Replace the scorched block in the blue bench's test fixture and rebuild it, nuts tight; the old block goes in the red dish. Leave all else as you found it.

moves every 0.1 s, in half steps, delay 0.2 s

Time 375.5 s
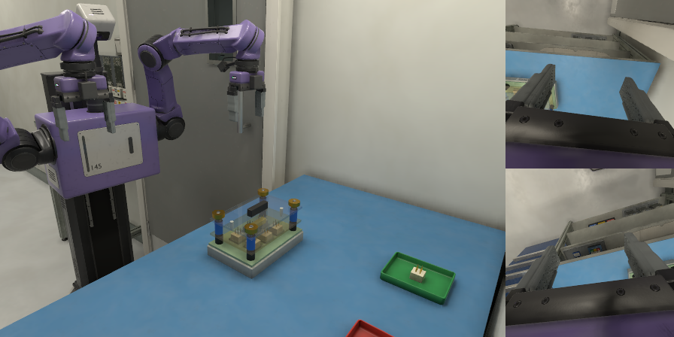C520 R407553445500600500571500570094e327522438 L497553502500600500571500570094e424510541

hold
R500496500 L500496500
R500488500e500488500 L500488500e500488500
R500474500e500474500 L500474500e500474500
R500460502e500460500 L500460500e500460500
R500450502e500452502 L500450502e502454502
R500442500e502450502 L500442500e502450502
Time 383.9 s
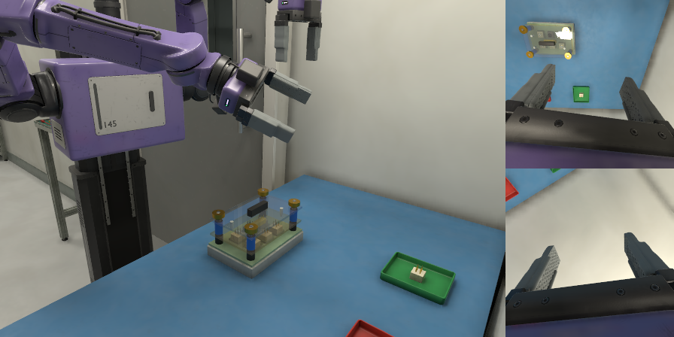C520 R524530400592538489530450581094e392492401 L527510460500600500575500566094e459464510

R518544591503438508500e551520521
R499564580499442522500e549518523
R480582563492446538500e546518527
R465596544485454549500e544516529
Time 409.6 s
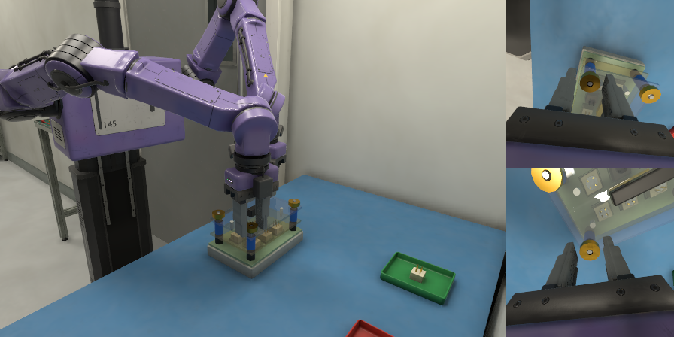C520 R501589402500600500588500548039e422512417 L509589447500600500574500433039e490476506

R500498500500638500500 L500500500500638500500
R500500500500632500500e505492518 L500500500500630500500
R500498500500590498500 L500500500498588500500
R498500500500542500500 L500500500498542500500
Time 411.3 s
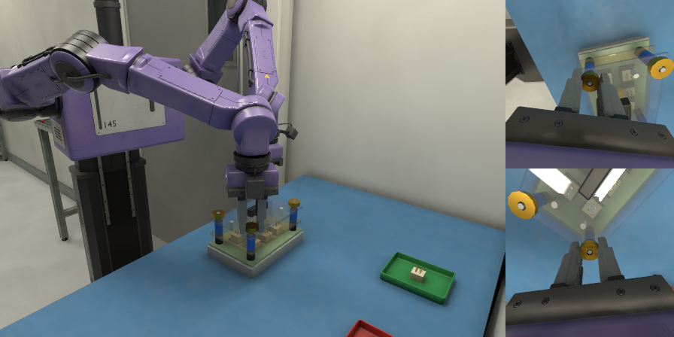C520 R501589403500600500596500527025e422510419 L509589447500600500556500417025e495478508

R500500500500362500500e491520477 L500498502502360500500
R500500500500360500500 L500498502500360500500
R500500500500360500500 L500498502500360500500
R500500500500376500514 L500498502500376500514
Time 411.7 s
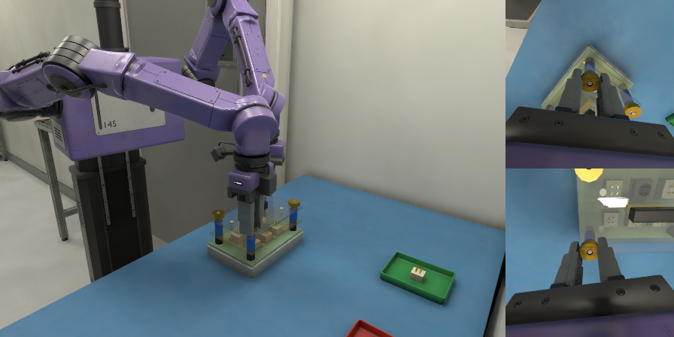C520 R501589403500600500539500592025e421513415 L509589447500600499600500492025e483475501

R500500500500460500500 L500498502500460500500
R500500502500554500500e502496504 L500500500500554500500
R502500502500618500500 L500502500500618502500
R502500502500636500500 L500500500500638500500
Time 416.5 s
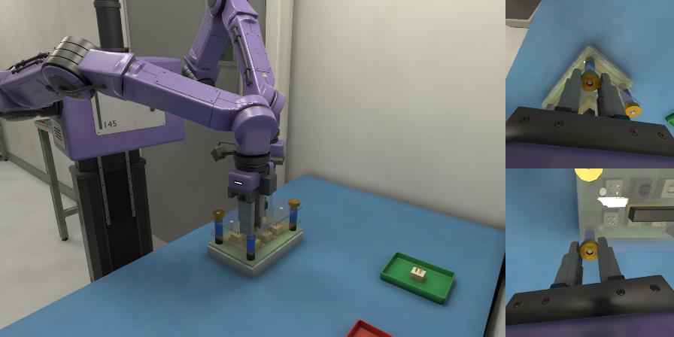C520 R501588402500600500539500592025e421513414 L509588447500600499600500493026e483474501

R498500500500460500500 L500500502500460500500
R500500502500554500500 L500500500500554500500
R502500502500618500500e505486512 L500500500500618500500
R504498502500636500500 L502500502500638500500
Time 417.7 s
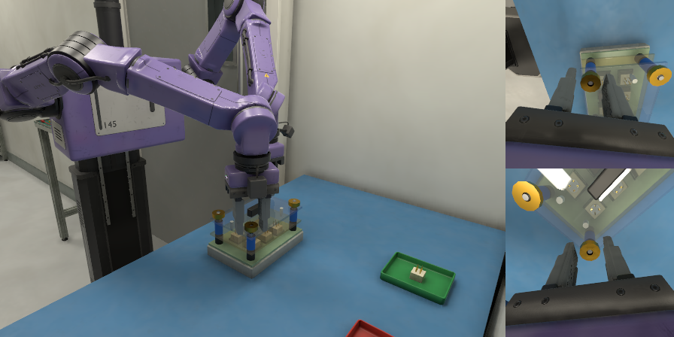C520 R501588402500600500599500517039e422510419 L508588447499600500548501412039e496478509

R500500500500590500500 L502500500498590500500
hold
hold
L498500498500500500500
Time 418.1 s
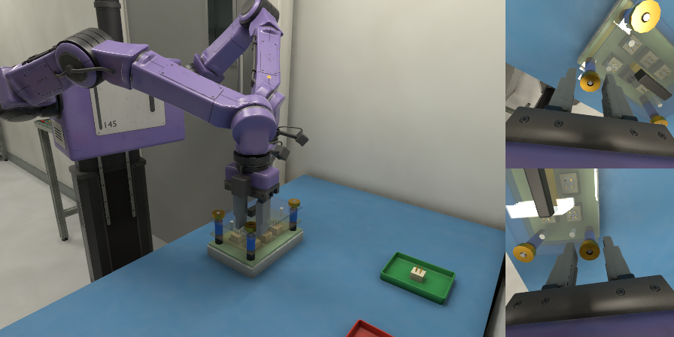C520 R501588403500600500581500441039e424508423 L509588447500600500470500405039e506484515

L498500500
R500500500500492500461 L498500500500492500461
R500500500500450500500 L500500500500450500500
R500500500500404500500 L500498500500402500500
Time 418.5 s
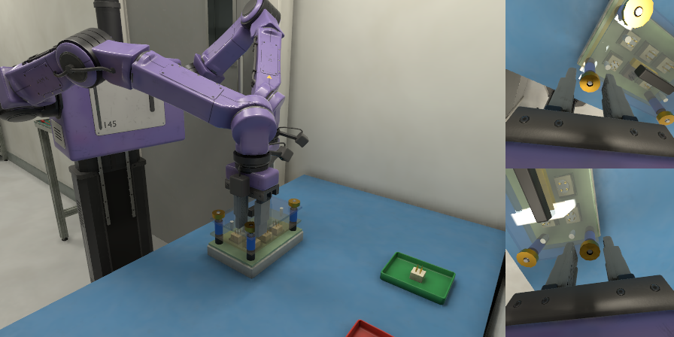C520 R501588403500600500578500437039e424508423 L509588447500600500466500406039e506484515

R500500500500372500500 L500498500500372500500
R500500500500362500500 L498500500500362500500
R500500500500360500500e490514473 L500500502502362500500
R500500500500360500500 L500500502502360500500
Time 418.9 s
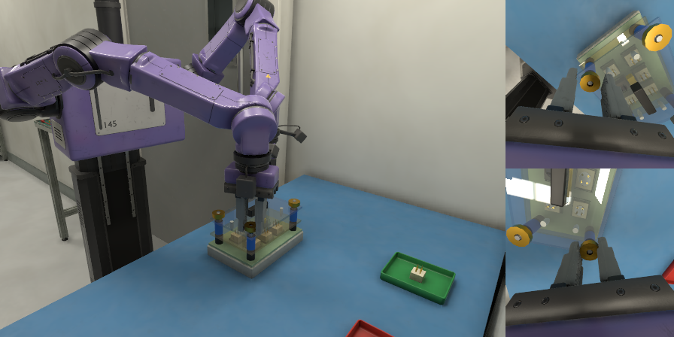C520 R501588402500600500598500482025e423509421 L509588447500600500515500401027e500480512

R500500500500360500500 L500500502502362500500
R500500500500360500500 L500500502500362500500
R500500500500362500500e491520479 L500500502500362500500
R500500500500362500500 L500500502500360500500
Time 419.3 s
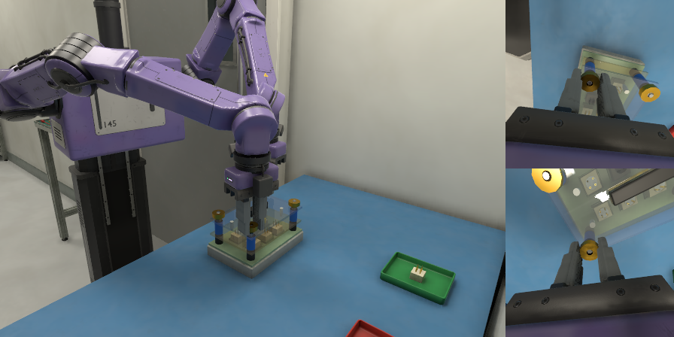C520 R501588402500600500575500566025e421512416 L509588447500600500587500451025e488475505

R500500500500360500500 L500500502502360500500
R500500500500376500514 L500500502500378500514
R500500500500460500500 L500500502500462500500
R500500500500554500500e502494504 L500500502500556500500
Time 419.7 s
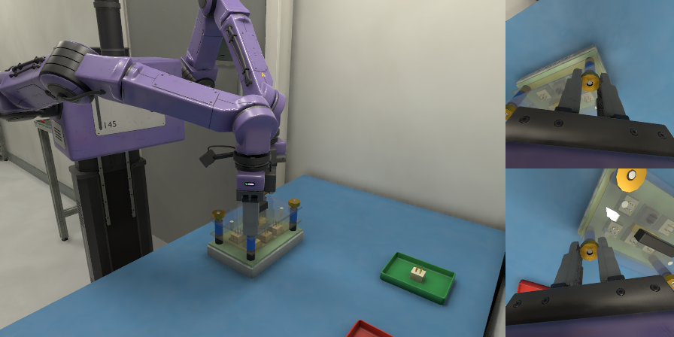C520 R501588402500600500495500600025e420515413 L509588447500600499593500537025e477474498

R500498502500618500500 L500500500502618500500
R502498502500636500500 L500500500500636500500
R500500500500640500500e507484516 L500500500500640500500
R500500500500640500500 L500500500500640500500
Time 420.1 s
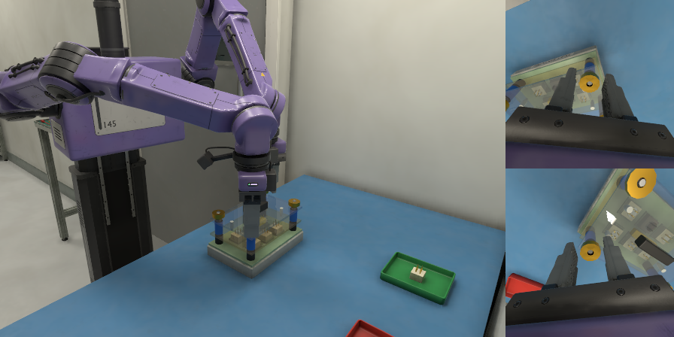C520 R501588402500600500505500600039e420514413 L509588447500600500596500527039e478474499

R498500500500640500500 L500500500500640500500
R500500500500640500500 L500500500500638500500
R500500500500640500500e507488518 L500500500500638500500
R500498500500640500500 L500500500500638500500
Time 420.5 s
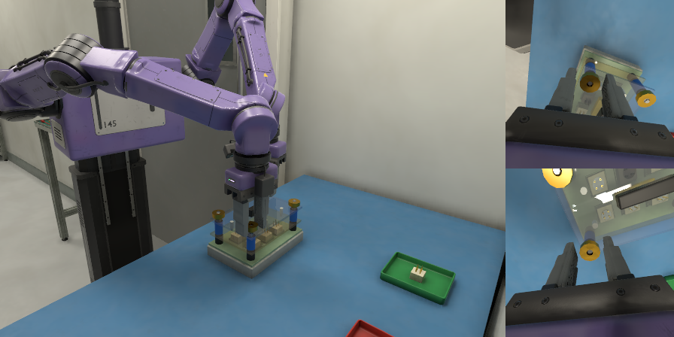C520 R501588402500600500582500558039e422511417 L509588447500600500581500441039e490476506

R500498500500638500500 L500500500500638500500
R500500500500622498461 L500498500498622500461
R500500500500540498500 L500498500498538500500
R500500500500446500500 L498500500500446500500
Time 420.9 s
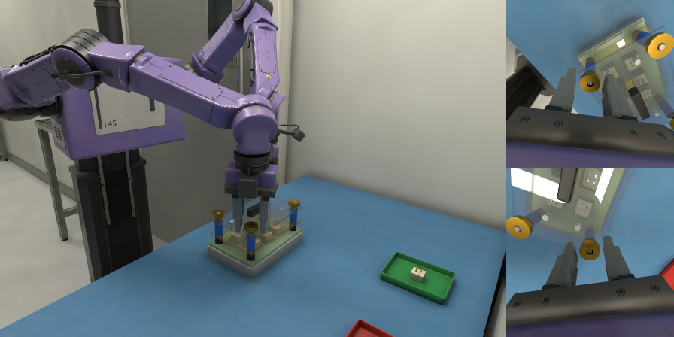C520 R501588402500600500596500472039e423509421 L509588447500600501505501400039e502481512

R500500500500382500500e491512477 L498500500500382500500
R500500500500362500500 L498500498500364500500
R500500500500360500500 L500498500500360500500
R500500500500360500500 L502500502502360500500
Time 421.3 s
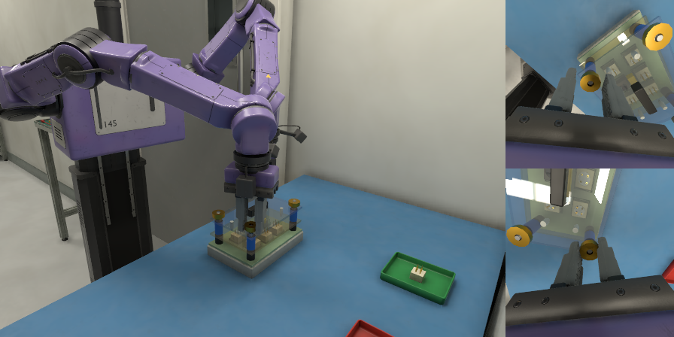C520 R501588402500600500598500482025e423509421 L508588447499600500515500401039e500480512

R500500500500360500500e492518475 L502500502502360500500
R500500500500360500500 L502500502502362500500
R500500500500360500500 L500498504502362500500
R500500500500360500500 L500498504502360500500
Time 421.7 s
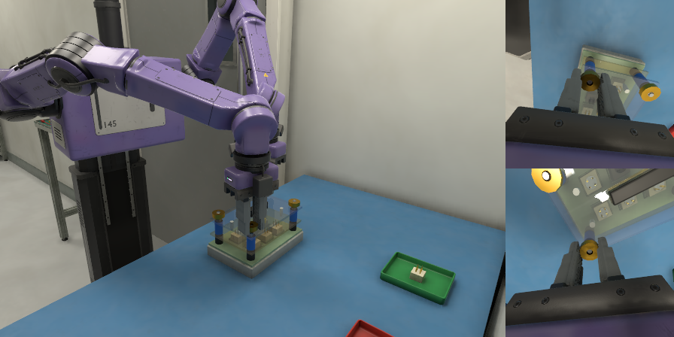C520 R501588402500600500575500566025e421511416 L508588447500600499587500450026e489475505

R500500500500360500500e493522482 L500500504502360500500
R498500500500376500514 L500500504502376500513
R498500500500454500500 L500500504502454500500
R500500502500540500500 L500500502500540500500
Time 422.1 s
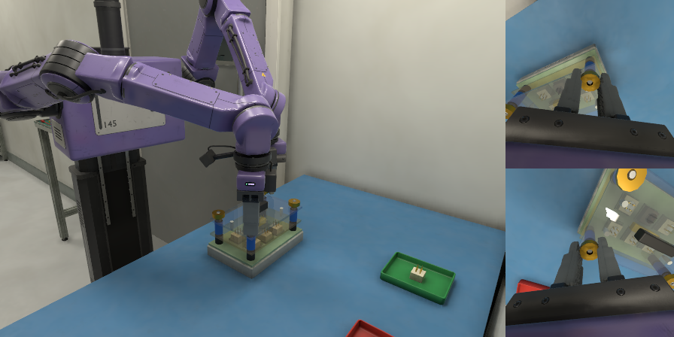C520 R502588402500600500495500600025e420515413 L509588447500600499593500537026e477474498

R502500502500598500500 L500500502500600500500
R502500502500616500500e505486512 L500500502500618500500
R500498500500620500500 L500500500500620500500
R498498500500620500500 L498498498500620500500
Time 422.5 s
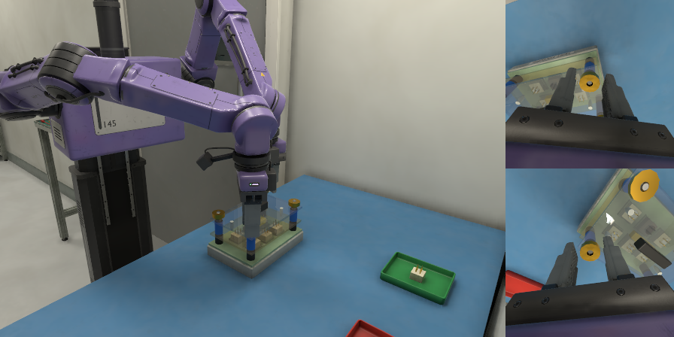C520 R501588402500600500498500600039e420515413 L509588447500600499594500534039e478474498

R500498500500620500500 L498498498500618500500
R500500502500620500500e509488517 L500500500500618500500
R500500500500620500500 L502500502500618500500
R500500500500620500500 L500500500500618500500
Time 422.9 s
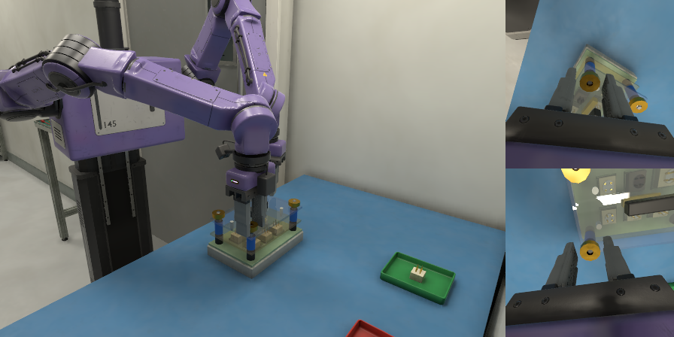C520 R501588402500600500568500573039e421511416 L508588447500600500591500459039e488475504

R500500498500620500500 L498500500500618500500
R500498500500604500461 L500500500500604500461
R500500500500534500500e500500500 L500500500500534500500
R500498500500452500500 L500500500500454500500
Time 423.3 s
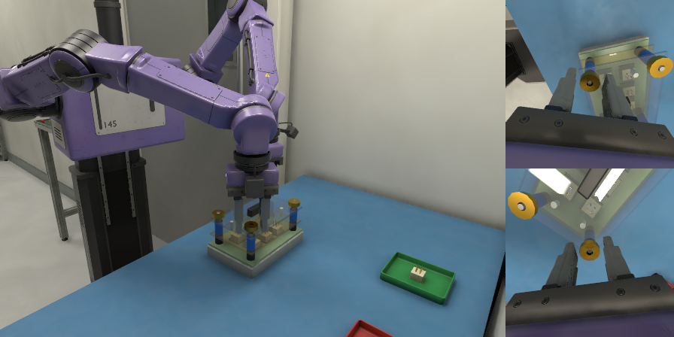C520 R501588402500600500600500505039e423509420 L508588447499600500537500407039e498479510

R498500500502400500500 L500500502500398498500
R498500500500382500500 L500500500500382498500
R500500500500380500500 L500500502500378500500
R500498500500380500500 L500500502500380500500
